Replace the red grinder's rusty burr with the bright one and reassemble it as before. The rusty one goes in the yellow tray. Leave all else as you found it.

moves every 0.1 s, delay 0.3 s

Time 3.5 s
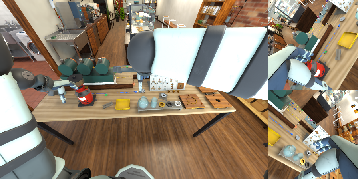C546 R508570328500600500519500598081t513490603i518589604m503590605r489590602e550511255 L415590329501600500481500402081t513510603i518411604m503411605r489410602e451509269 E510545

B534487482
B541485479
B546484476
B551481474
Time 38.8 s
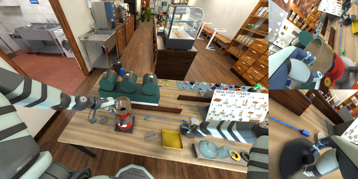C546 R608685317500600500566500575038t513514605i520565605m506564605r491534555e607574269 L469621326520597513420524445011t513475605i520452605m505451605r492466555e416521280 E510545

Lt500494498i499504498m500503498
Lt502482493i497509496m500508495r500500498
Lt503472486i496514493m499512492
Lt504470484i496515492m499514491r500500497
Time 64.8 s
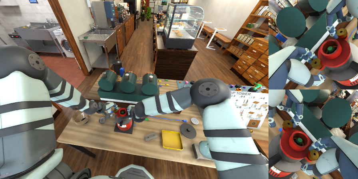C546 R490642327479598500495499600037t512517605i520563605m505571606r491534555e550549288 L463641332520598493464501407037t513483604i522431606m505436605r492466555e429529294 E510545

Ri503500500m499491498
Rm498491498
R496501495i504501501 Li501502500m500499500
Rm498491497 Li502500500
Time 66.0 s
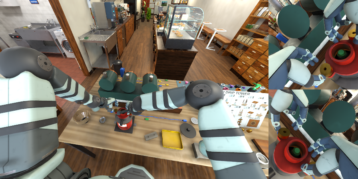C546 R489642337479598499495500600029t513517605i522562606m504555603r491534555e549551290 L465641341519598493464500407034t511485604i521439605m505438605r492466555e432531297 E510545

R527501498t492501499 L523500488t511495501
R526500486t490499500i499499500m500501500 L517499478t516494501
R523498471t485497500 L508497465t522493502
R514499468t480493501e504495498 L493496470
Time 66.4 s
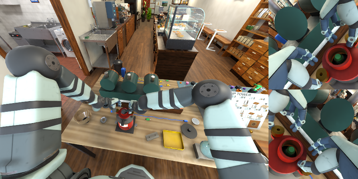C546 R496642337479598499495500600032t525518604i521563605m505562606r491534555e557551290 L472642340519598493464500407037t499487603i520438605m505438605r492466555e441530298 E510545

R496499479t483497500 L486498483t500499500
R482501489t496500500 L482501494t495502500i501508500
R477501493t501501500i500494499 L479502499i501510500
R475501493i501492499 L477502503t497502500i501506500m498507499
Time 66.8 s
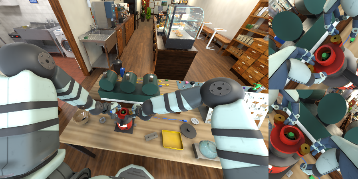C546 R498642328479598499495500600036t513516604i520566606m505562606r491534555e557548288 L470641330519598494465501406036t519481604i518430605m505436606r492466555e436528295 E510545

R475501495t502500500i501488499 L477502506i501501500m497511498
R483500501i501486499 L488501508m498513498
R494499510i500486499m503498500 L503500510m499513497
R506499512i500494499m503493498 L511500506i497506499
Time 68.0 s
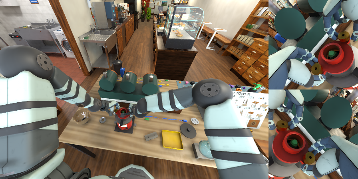C546 R494642332479598499495500600033t512516604i520562605m505562605r491534555e553550290 L467641335519598493464500407033t513484604i520438605m506438605r492466555e434530296 E510545

hold
hold
L500500498
Rt500502500i500497500m500498500 Lt500497500i500502500m500502500
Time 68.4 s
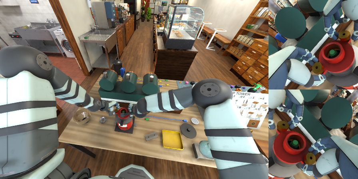C546 R494642332479598499495500600034t512516604i520562605m505562605r491534555e554550290 L467641336519598493464500407034t513484604i520438605m506438605r492466555e434530296 E510545

R500499499t500506500i500494500m500494500 L501500498t500494500i500505500m500505500
Rt500509500i500491500m500491500 Lt500491500i500508500m500508500
Rt500510500i500495500m500490500 Lt500490500i500510500m500510500
Rt500501500i500494500m500495500 Lt500498499i500501500m499500500
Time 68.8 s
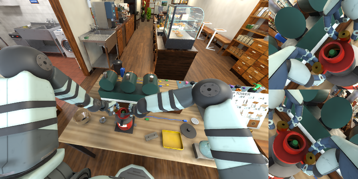C546 R494642332479598499495500600031t512517604i520561605m505561605r491534555e554550290 L467642335519598493464500407031t513483604i520439605m506438605r492466555e434530296 E510545

Rt500501499i500499499m500499499 Lt501494498i499501499m499500499r500499499
R500500499t501507498i499497499m500497498r500500499 Lt501488496i499503498m499502498r500500497
Rt501513497i499496499m499495498r500500497 Lt501489497i499505498m500504498
R501499498t501514497i499495499m499494498 L501498499t501489497i499507498m500505498r500500498
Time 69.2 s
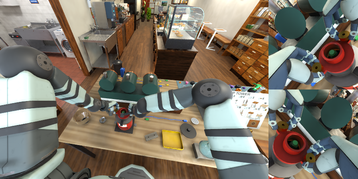C546 R494642332479598499495500600021t512521605i520554606m506555606r491534555e553550290 L467642335519598493464500407022t513478605i520444606m505444605r492466555e434530296 E510545

R501496499t501512497m500493498 L501496499r500500498
R501495499t501508498i500496499m500494498r500500498 L501494499m500505499r500500498
Rt501509498r500500498 Lr500500498
Rt501511498r500500498 L501495499
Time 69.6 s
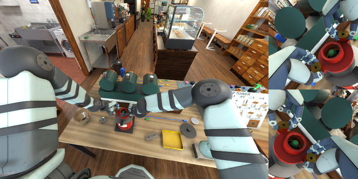C546 R494642332479598499494500600019t512523604i520553605m505555606r491534553e553550290 L467642335519598493464500407020t513476604i520444605m505444604r492466552e434530297 E510545

Rt501512497i499496499m500493497r500500498 Lt501488497r500500498
R501498498t500509498i499497499m500495498r500501498
Rr500501498
Rr500501498 Lt501489497r500499499
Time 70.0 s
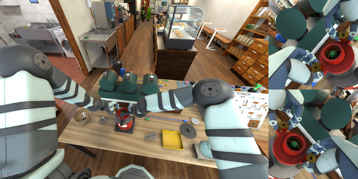C546 R494641332479598499495500600019t513523605i520552605m505555606r491534551e554549289 L468640335520598493464500407020t513476604i520444605m505444605r492466550e434529295 E510545

hold
Rr500501499
R502499498 L502499498
R503499498 L503499498r500499499
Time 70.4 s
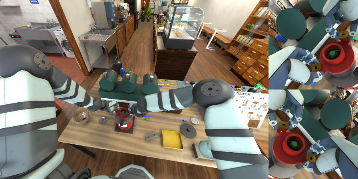C546 R494641332479598499495500600019t513522605i520552605m505555606r491535548e554549289 L467640335519598493464500407019t513476604i520444605m505444605r492466548e434529295 E510545

hold
hold
R501497498 L502496498
R502494498 L502492498
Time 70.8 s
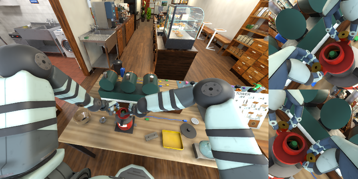C546 R494641332479598499494500600019t513523605i520553605m505555606r491536547e554549289 L468640335519598493464500407019t513476604i519444605m505444605r492465547e434529296 E510545

R502489497 L501488499
R502485496 L500485498
R503481489 L498483495500503500500
R506480479 L495484491500507500500
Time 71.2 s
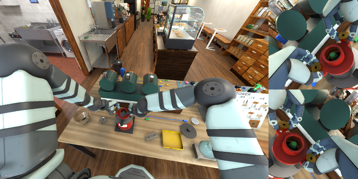C546 R494640332479598499495500600019t512523605i520552605m505555606r491536547e554548289 L468639335520598493464500407019t513476604i519444605m505444605r492464547e435528294 E510545

R510486465 L494488489500513500500
R514497455 L494494488500517500500
R514514455e502502500 L494498487500519500500
R511528462e495515508 L493499487500519500500
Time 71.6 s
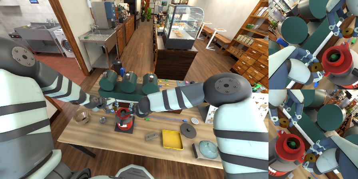C546 R495633326479598499495500600019t512523605i520552605m505555606r491536547e556543286 L466633333519598491458500409019t513476604i519444605m505444605r492464547e432523290 E510545

R508541472 L493499488500520500500
R506547479 L493500486500519500500
R505550481 L488501478500514500500
R506550481 L483504469499508500500
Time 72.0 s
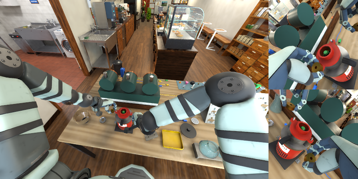C546 R500640310479598499494500600019t512523605i520552605m505555606r491536547e556542286 L463631328516598487435500424019t513476604i519444605m505444605r492464547e426524288 E510545

R506549480 L482519467
R505549480e494549509 L485536472500500500500
R505548483e497548506 L488544479500494500500
R504546486t499509498i500498500m500494498 L491544485500487500500
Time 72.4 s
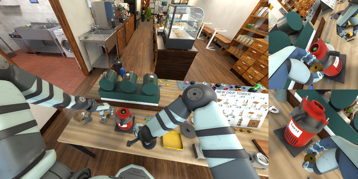C546 R502661302479598499495500600019t512523605i520552605m505555606r491536547e550557292 L457633319513598484423500436019t513476604i519444605m505444605r492464547e421524285 E510545

R503537491e501534501 L492544485500482501500
R502526495500500501500e507525499 L493545484500481501500e478551516
R502517497e505515499 L493547483500481500500e476558512
R501510498 L492547484500481500500
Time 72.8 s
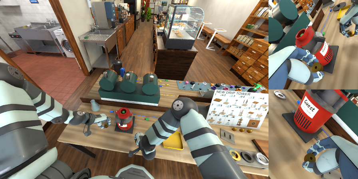C546 R504681295480598499494500600019t512523605i520553605m505555606r491536547e547577295 L453651311516598486431500427019t513476604i519444605m505444605r492464547e411537292 E510545

R500507499 L492544486501482500500
R500506499 L494540488501484500500
L496534491500490500500
L499528494
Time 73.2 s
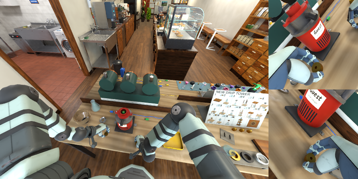C546 R504688295479598499494500600019t512523605i520553606m505555606r491536547e549585295 L449671306519598490454500411019t513476604i519444605m505444605r492464547e401560297 E510545

Rt501511497i499497499m500493498 L501519498
Rt501512496i499496498m499493497 L501511499
Rt501513496 L501507499
L501505498
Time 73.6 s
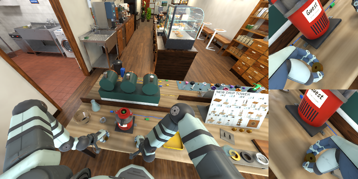C546 R504689295479598499494500600019t512522605i520552606m506555605r491536547e548585295 L448685303520598493465500406019t513476604i519444605m505444605r492464547e398579296 E510545

L501503499
Rt501512497
hold
hold
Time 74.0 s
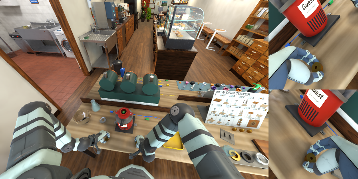C546 R504689295479598499494500600018t512523604i520552605m505555605r491536547e548585295 L448688303520598493465500406019t513476604i519444605m505444605r492464547e399583297 E510545

hold
Lt500494498i500503499m500503499
L500499499t499500500i500501500m500501500
Lt500501500i500499500m500499500
L501498498
L501494498t501500500i500499500m500498500
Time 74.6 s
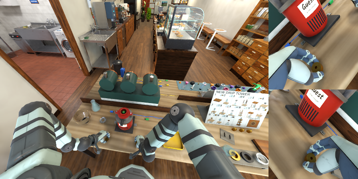C546 R504689295479598499494500600018t512523604i520552605m505555605r491536547e548585295 L448688303520598493465500406020t513476604i520444605m505445604r492464547e399583297 E510545

L501488499t500501500i500498500
L501484499t500505500i500495500m500495500
L501482499t500509500i500491500m500492500r500501504
L502480501501503501500t500512500i500489500m500489500
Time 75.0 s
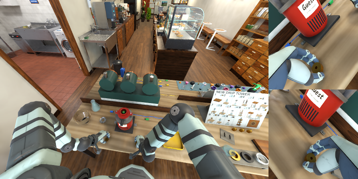C546 R504689295479598499494500600018t512523604i520552605m505555605r491536547e548585294 L447687303520598492465500406023t513478604i520443605m505443605r492464547e398583297 E510545

L504475502501507501500t500512500i500488500m500488500r500501505
L507468504500513501500t500512500i500488500m500488500r500501505
L508461506500517501500t500512500i500488500m500488500
L509457507501519501500t500512500i500488500m500488500
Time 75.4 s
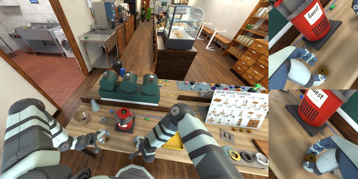C546 R504689295479598499494500600018t512523604i520552605m505555605r491536547e548585295 L448680303519598493463500407039t513486604i520434605m505435605r492465550e397576296 E510545

L509456506501519501500t500510500i500491500m500491500r500500501
L508455507501519501500i500496500
L508455507501518501500
L509455506501519501500
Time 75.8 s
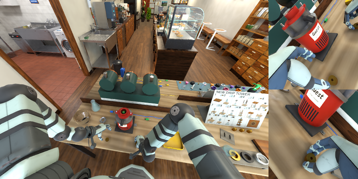C546 R504689295479598499494500600018t512523604i520552605m505555605r491536547e548585294 L450665306516598490444501417069t513501605i520418605m505420605r492466555e402556296 E510545

L509456506501519501500
L509462506500519501500
L509469507500519501500
L509481507501519501500
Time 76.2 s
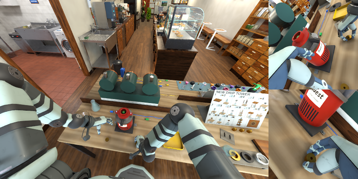C546 R504689295479598499494500600018t512523604i520552605m505555605r491536547e548585294 L453647308512599488424501436080t513507604i520414605m505415605r492466555e413535291 E510545

L509491508502519501500
L514497511502516501500
R500500499 L521498516503511501500
L529499524505502501500
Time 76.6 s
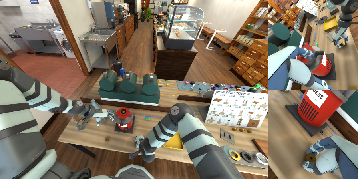C546 R504689295479598499494500600018t512523604i520552605m505555605r491536547e548585295 L456634311506599486409500459080t513507604i520414605m505415605r492466555e421524286 E510545

L534499528506494502500
L526499521505488502500
L515499511503483501500
L507498505502481500500
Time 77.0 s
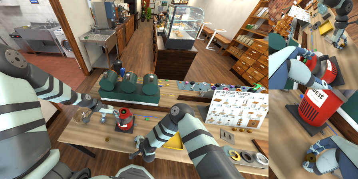C546 R504689295479598499494500600018t512523604i520552605m505555604r491536547e548585294 L464634318502599490404500473080t513507604i520414605m505415605r492466555e428525290 E510545

L506498504501481501500
L507499504501481501500
L508499505501480501500
Ri499497500m501493499r500500499 L508499505502481501500
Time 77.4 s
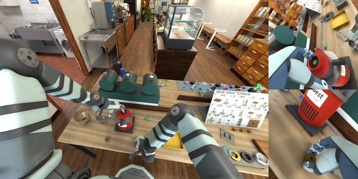C546 R504689295479598499494500600018t512523604i520552605m505555604r491536547e548585294 L472634325502600495412499453080t513507604i520414605m505415605r492466555e433524291 E510545

Rt500513496m501493498 L507499505502481501500
Ri499496499 L507499504501481501500
L507499505501481501500
L507499505501481501500
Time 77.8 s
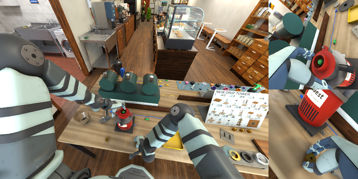C546 R504689295479598499494500600018t512523604i520552605m505555605r491536547e548585294 L475633328502600496428499431080t513507604i520414605m505415605r492466555e440522290 E510545

L507499505501480501500
L507499505501480501500
L508499505501481501500
L507499504501483501500
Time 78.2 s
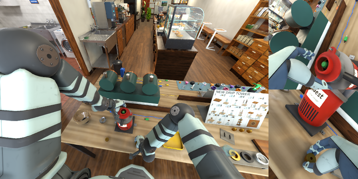C546 R504689295479598499494500600018t512523604i520552605m506555605r491536546e548585294 L477633330502600498449499414080t513507604i520414605m505415605r492466555e450520288 E510545

L505499503501485501500
L503499502501489500500e515503496
L502499501501494500500
L501499500501497500500e500502502
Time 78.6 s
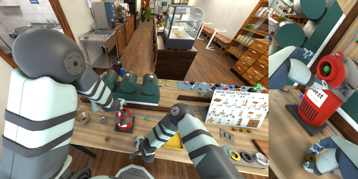C546 R504689295479598499494500600018t512523604i520552605m506555605r491536546e547585295 L480633332500600499474500403080t513507604i520414605m505415605r492466555e465520284 E510545

Le498501502
Rt501511497i500498499m499494498
Rt501510498m499495499 L500500499
Rt501511497
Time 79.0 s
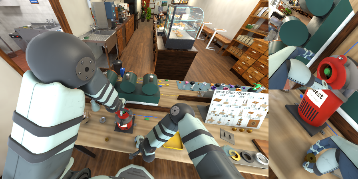C546 R504689295479598499494500600018t512523604i520552605m506555605r491536546e547585295 L481633333500600501485501401080t513507604i520414605m505415605r492466555e469520283 E510545

Rt501513496i499497499m500493498
Ri499496499
hold
hold
